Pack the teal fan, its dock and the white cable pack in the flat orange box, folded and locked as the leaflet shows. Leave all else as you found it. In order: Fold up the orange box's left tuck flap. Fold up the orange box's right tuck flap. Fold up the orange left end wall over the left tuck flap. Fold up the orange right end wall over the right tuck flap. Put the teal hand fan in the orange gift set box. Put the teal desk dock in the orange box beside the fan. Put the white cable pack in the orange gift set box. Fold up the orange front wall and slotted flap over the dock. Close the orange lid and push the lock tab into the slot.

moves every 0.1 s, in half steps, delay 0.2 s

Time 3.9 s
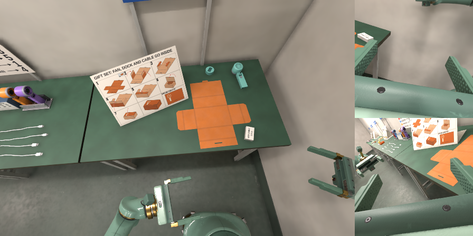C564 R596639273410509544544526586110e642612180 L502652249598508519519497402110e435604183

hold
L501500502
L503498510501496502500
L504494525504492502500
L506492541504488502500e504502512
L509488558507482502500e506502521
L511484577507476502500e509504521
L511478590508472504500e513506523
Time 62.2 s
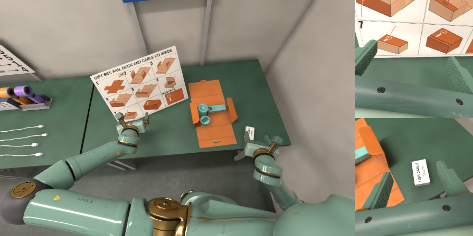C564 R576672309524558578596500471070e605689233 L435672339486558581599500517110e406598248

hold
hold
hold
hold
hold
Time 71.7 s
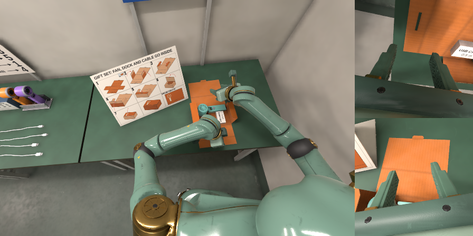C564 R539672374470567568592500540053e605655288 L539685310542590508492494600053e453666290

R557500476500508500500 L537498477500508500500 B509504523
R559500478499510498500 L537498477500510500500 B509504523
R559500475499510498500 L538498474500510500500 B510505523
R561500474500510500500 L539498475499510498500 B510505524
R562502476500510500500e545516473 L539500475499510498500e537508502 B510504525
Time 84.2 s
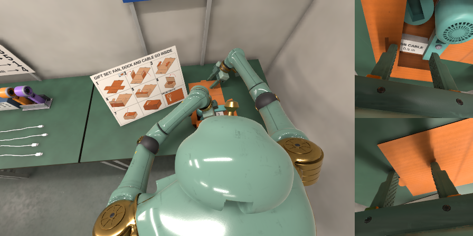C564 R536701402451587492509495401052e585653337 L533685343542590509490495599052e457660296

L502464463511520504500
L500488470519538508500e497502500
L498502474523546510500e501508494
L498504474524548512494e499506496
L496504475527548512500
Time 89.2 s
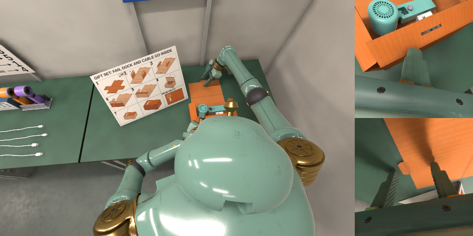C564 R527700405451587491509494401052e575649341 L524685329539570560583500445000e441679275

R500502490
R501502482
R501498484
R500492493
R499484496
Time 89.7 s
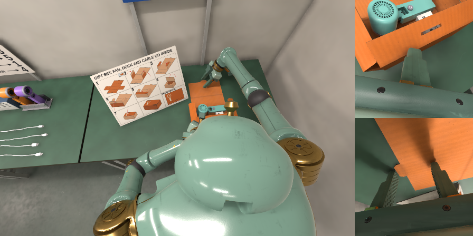C564 R527701403451587491509495401054e577651340 L524685328539570560583500445000e441679275

R498476494
R500466493
R500458490
R499458486
R499466483
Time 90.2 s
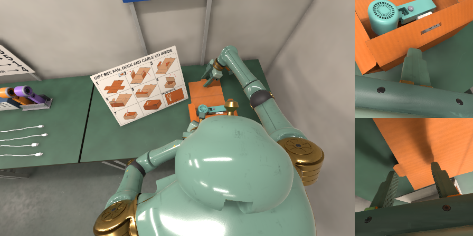C564 R527696402451587492508495400053e580651339 L524685329539570560583500445000e441679275

R500482480
R501498482
R501518494503500500500
R499534508506500501500
R500540513511500502500
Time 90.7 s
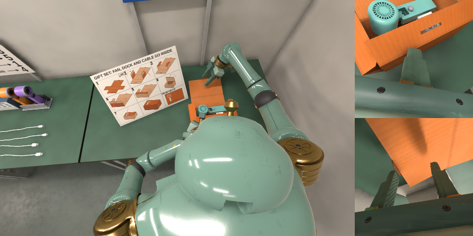C564 R527689399451587492509495400052e584651338 L524685329539570560583500445000e441679275

R498538511514500502500
R499530506514500502500
R498522501513500500500
R502512496
R501502492503500500500
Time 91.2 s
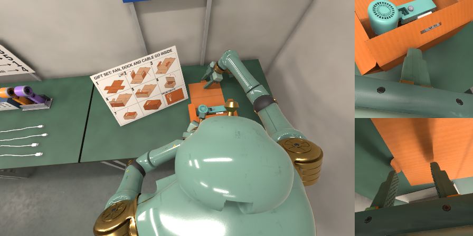C564 R527698401450586500509505401052e584657335 L524686329539570560583500445000e441679275

R502500489497500500500
R500500490493500500500
R501504494489500498500
R501504494487500500500
L500504500
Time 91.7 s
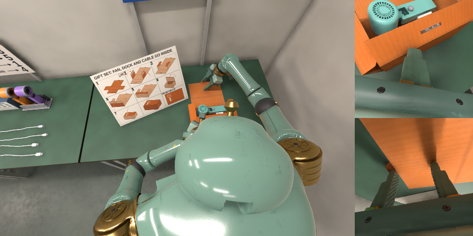C564 R527700399450586501509506401052e586658334 L524686329539570560583500445000e441679275

R500502497497500500500
hold
hold
hold
R501486502494500499500
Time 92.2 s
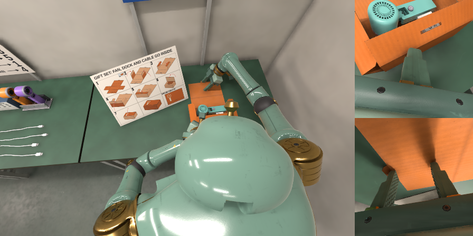C564 R527700398450587496508500400052e585657335 L524686329539570560583500445000e441679275

R502474506489500498500
R500476523
R498492537
R496514528
R500528510500500500500
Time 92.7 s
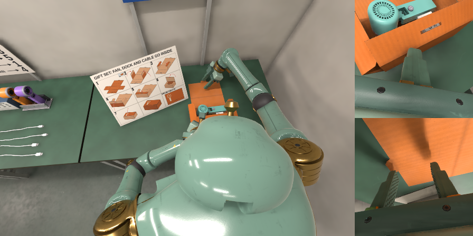C564 R527697400451587492509495400052e581653338 L524686329539570560583500445000e441679275

R502520496
R502508489
R500500487503500500500
R502498489504500499500
R500496490506500501500
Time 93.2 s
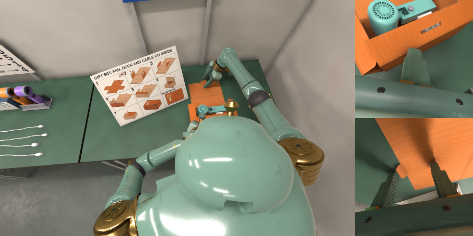C564 R527701403450586491509495401052e578652339 L524686329539570560583500445000e441679275

R500498490508500501500
R500498490513500500500
R502498489514500502500
R502498489
R500502487498498501500
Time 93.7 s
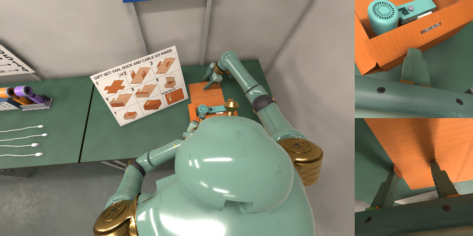C564 R527700400450587498509503400052e584657336 L524686329539570560583500445000e441679275

R499504488492498499500
R500504493487500500500
R499502496490500500500
R500502497
hold
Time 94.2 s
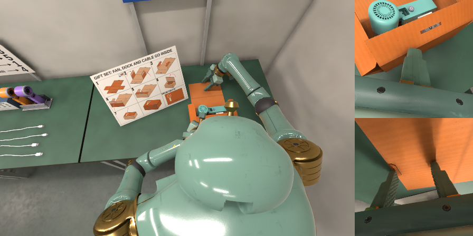C564 R527700398450586497509502400052e586658334 L524686329539570560583500445000e441679275

hold
R508488504494500499500
R520476510489500498500
R536480521492500499500
R545496526
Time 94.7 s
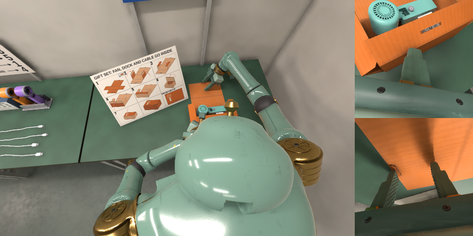C564 R528699399450586493509498400052e585656335 L524686329539570560583500445000e441679275

R539512518
R526524505
R516520491
R507508482
R502502483
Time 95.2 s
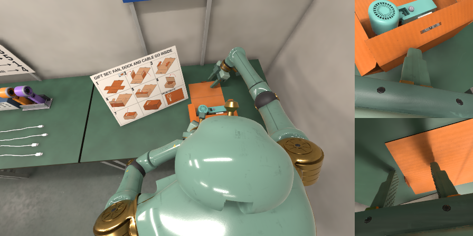C564 R537701402450586491509495401052e584652338 L524686329539570560583500445000e441679275

R500500487
R498496491
R499490496
R498492507
R497498515
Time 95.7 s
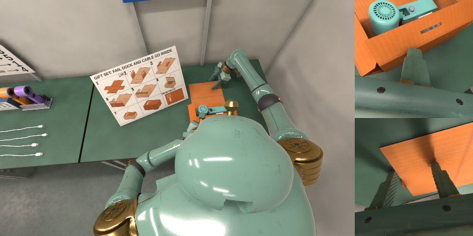C564 R538700400451587492509496400054e588654336 L524686328539570559583500445000e441679275

R497504512
R498510501
R501508492
R502504486
R502502486
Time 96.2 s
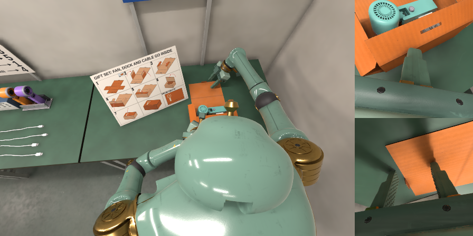C564 R538701402450586491509495401052e585653338 L524686328539570559583500445000e441679275

R500500487
R500496490
R500490493
R500482493
R498476494
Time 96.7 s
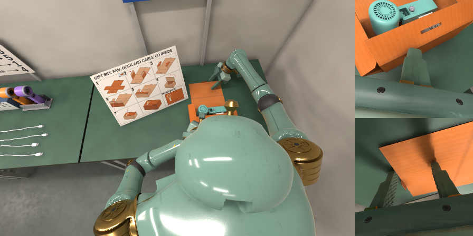C564 R538700400451587492509496400054e588655336 L524686328539570559583500445000e441679275

R498468491
R499458488
R499442478497500502500
R501428469495500504500
R502422456489498508500
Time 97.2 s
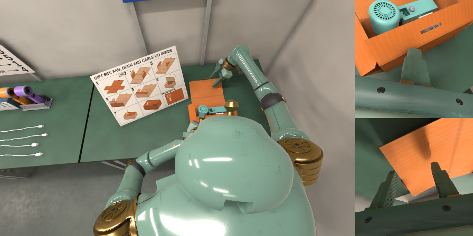C564 R538691399451587492508496400053e591653336 L524686328539570559583500445000e441679275

R503424448481500512478
R505438451475500514500
R506452458472502516463
R503468468471504517500
R503482475472504516493
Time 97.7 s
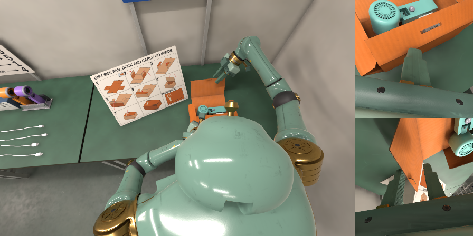C564 R539673387443580482508483402017e601648335 L524686328539570559583500445000e441679275

R502492489483502511500
R499500498
hold
R499500498
hold
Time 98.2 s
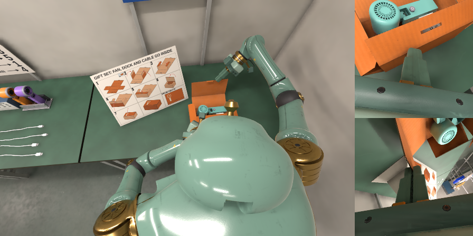C564 R540670384436571472508470405001e603646334 L524686329539570559583500445000e441679275

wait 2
R500490477522500503500 L502504496
R503478455544500505500e564534442 L501504492
R506474438554500504500e570538427 L503504488
R503478435556498505500e563536422 L502502489
R502486436556498505500
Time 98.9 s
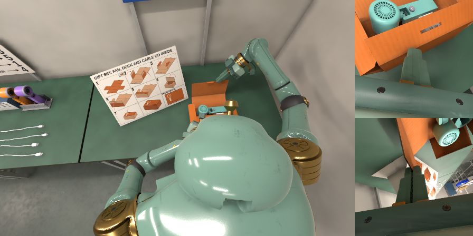C564 R540668380434574485507486401001e610650328 L524686328539570559583500445000e441679275

R502492436554498504500
R500496434551498504500e527548407
R500500437546496505500e510556407
R500500460530498503500
hold
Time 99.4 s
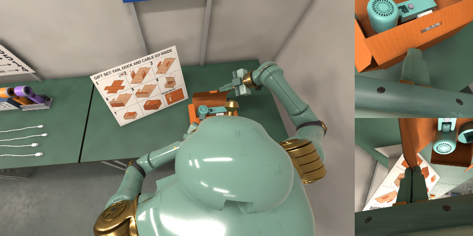C564 R542664363432569523506538408000e624660305 L524686327539570559583500445000e441679274

hold
hold
hold
L501502492498508501500
L502502486497516502500
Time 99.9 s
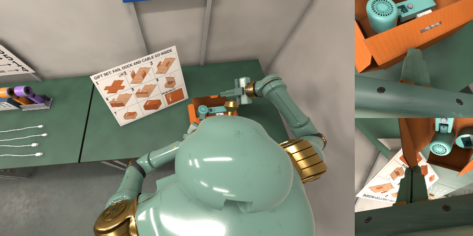C564 R542664359431565532506549413000e624665298 L524686327539570559583500445000e441680274

L501504484495520504500
L499502486497518502500
L498502491498510501500
L499500496498504501500
hold
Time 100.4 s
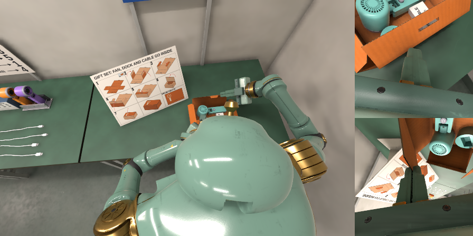C564 R542664358431565532506549413000e624665298 L524686323545572552576500435000e438678276

L498500501
R498500504494500499500
R497496530472500499500 L498502504
R496494558446500496500e492432602 L499502508
R497498575434500495500e469432614 L500502510
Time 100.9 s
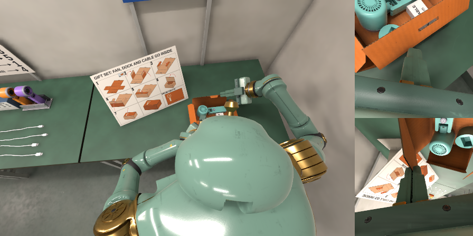C564 R542664359431565531507548413000e624665299 L524686323546573551575500433000e437677276

R499502578432502494500e447444608 L499504508
R500508576434502495500
R497516572436502496500
R497522562444500495500
R498524554451500495500
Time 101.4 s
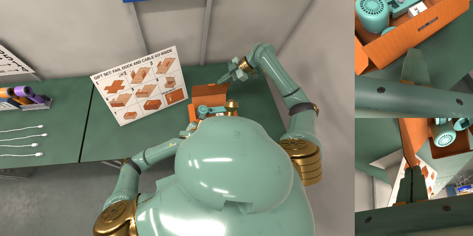C564 R540664377433574490508493401001e614649326 L524686325546573551575500433000e437677276

R499520541462502496521
R499512521
R499504506496500498500
hold
R504488499503500498500
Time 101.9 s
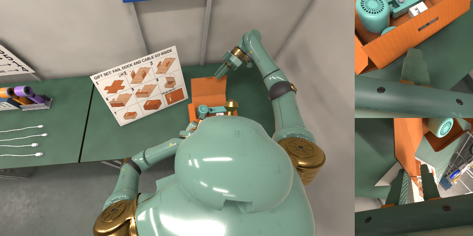C564 R539669389435566461507455411021e594640341 L524686325546573551575500433000e437677276

R520456497508498494500
R539446483513496488500
R554478446518496481500
R564514416522494476492
R567526406527492472500
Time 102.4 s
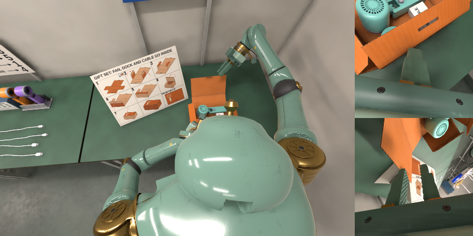C564 R544662388440571464506459409021e600636340 L524686325546573551575500433000e437677276

R562526410528490471494
R560528414528490471500e581488425
R559534420527490472495
R548558438527492472500
R535580461525492473500
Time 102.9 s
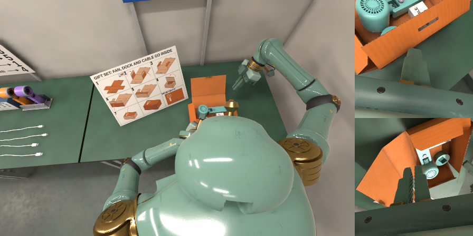C564 R561668366462591483504483401005e626636321 L524686325546573551575500433000e437677276

R518590481515494483500
R502582493
R480550497
R463516498
R459498496
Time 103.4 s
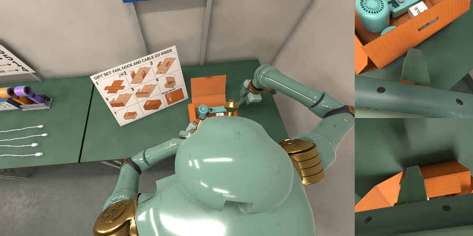C564 R568687356479598498508500400000e635637310 L524686325546573551575500433000e437677276

R468490497
R500458500
R525428503
R494424505496500498500
R438438507492500496500
